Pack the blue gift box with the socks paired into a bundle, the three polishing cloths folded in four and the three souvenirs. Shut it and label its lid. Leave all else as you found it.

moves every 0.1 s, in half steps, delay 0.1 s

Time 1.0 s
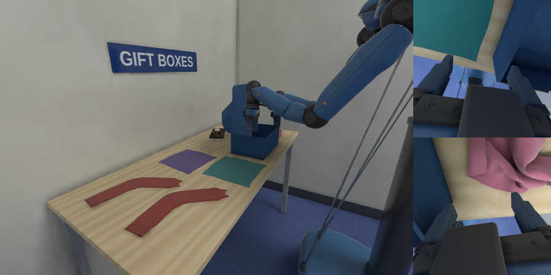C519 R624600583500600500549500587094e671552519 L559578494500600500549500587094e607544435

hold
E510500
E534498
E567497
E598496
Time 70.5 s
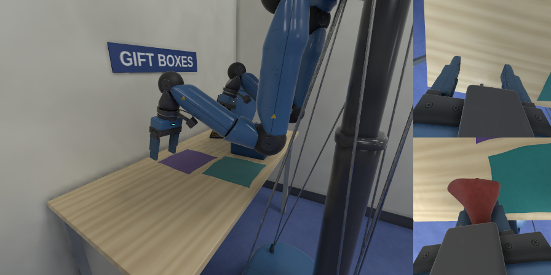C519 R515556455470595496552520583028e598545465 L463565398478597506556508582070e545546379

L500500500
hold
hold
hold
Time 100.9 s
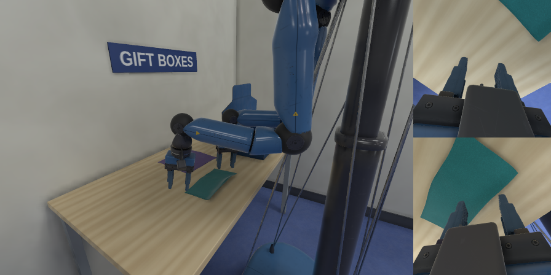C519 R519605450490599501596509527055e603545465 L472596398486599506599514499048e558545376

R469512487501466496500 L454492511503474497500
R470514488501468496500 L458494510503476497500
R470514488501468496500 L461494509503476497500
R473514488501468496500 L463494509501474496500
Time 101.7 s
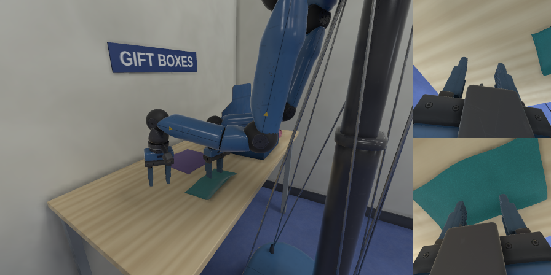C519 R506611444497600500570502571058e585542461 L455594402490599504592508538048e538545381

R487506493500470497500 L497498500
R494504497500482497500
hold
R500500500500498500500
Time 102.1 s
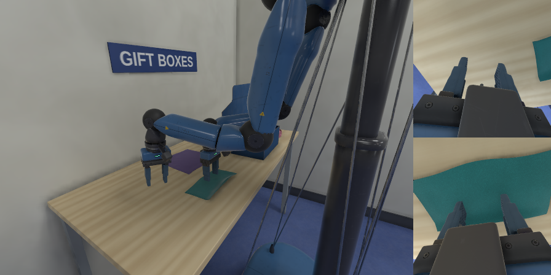C519 R503613443500600500555500584061e580540460 L453594402490599503590507544048e536545381

hold
hold
hold
R501506501
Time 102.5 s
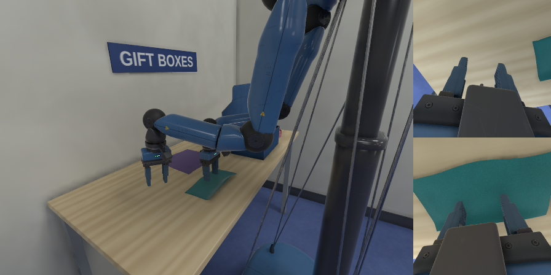C519 R503613443500600500554500584061e580540460 L454593402490599503590507544048e536545381

R501514501
R503520503500498500500
R502522504
R500520503
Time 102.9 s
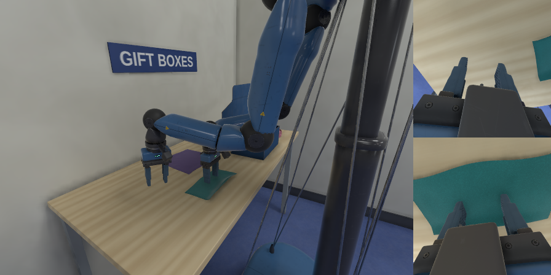C519 R504615443500600500553500585061e580540460 L454593402490599504590507544048e536545381

R500514500
R500510500
R500508500500498500500
R500506500
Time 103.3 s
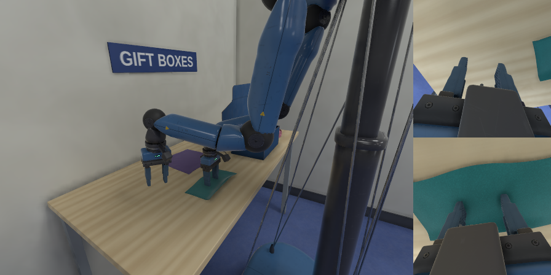C519 R504619443500600500553500585061e579540460 L454593402490599503590507544048e536545381

R501504499500500500497
hold
hold
R500504500500500500490
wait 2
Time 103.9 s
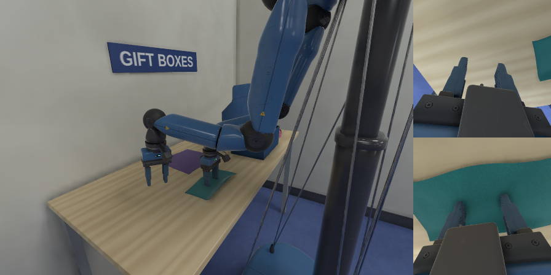C519 R503619443500600500552500585060e579540460 L454593402490599503590507544048e536545381

hold
R501504501500500500497
hold
hold
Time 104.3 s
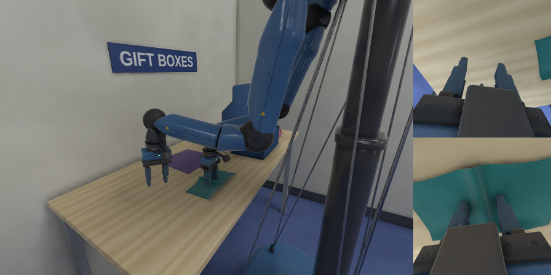C519 R503619443500600500552500585048e579540460 L454593402490599504590507544048e536545381

R503504500500500500490
R503504500500500500490
hold
hold
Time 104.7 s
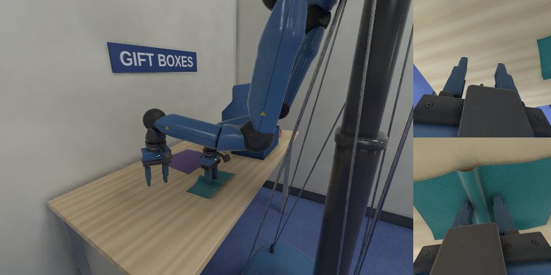C519 R503619443500600500553500585038e579540460 L454593402490599504590507544048e536545381

R501504501500500500490
R501504501500500500490
hold
hold
R501504499500500500490
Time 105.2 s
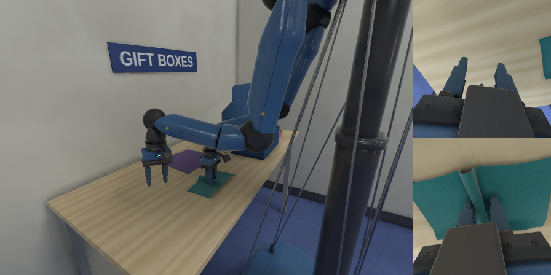C519 R503619443500600500553500585028e579540460 L454593402490599504590507544048e536545381

R501504499500500500490
hold
hold
R501504501500500500491
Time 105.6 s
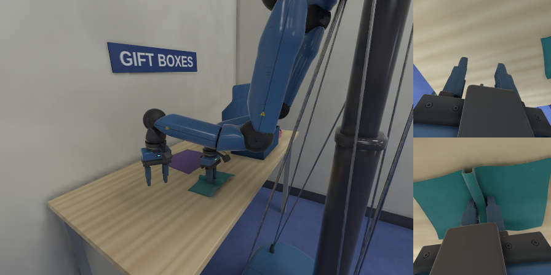C519 R503619443500600500553500585019e579540460 L454593402490599503590507544048e536545381

hold
hold
R500504500499500499494
R501504499499500499494
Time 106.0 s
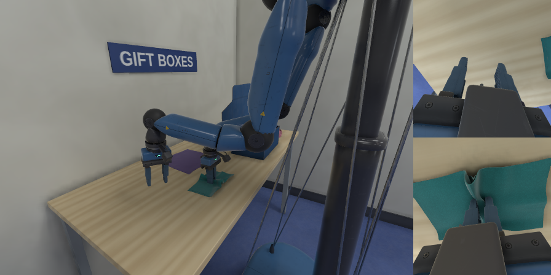C519 R503619443500600500553500585011e579540460 L454593402490599504590507544048e536545381

R501504499500500500495
R501504501500500500495
R501504501500500500495
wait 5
R501498499
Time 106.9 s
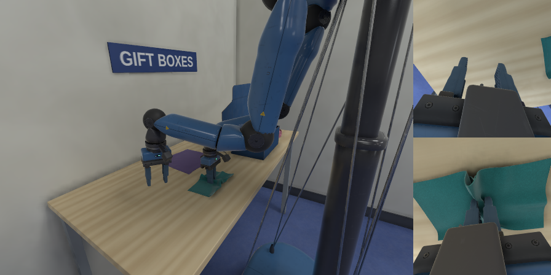C519 R503619443500600500553500585010e579540460 L454593402490599504590507544048e536545381

R501490499
R501478501
R503470503
R503462503
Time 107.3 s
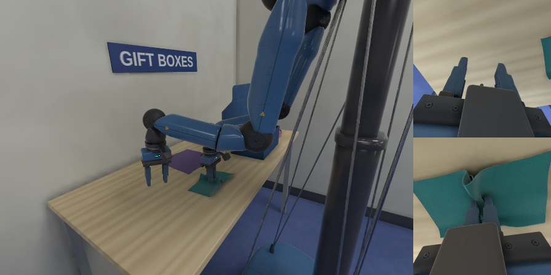C519 R504618443500600500553500585010e580540460 L454594402490599504590507544048e536545381

R504456501
R506450503
R506448506
R506446506
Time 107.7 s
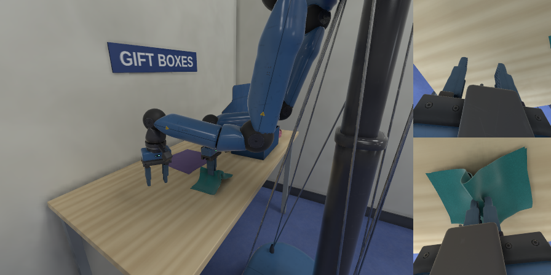C519 R505607444500600500553501585010e583541461 L454593402490599504590507544048e536545381

R507446507
R507448507
R510452510
R516454515501502501500
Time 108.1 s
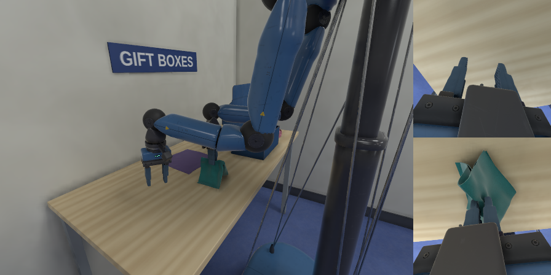C519 R506596445500600500553501585010e584542461 L454593402490599504590507544048e536545381

R522456524502502504500
R531456537502502504500
R541456550502502504500
R548456560502502507500
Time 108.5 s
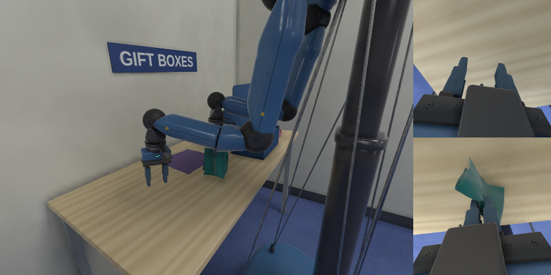C519 R510587449497600500553501585010e590543463 L453594402490599504590507544048e536545381

R553456564502502507500
R555458567502500507500
R556462569503500508500
R553466567503502508500
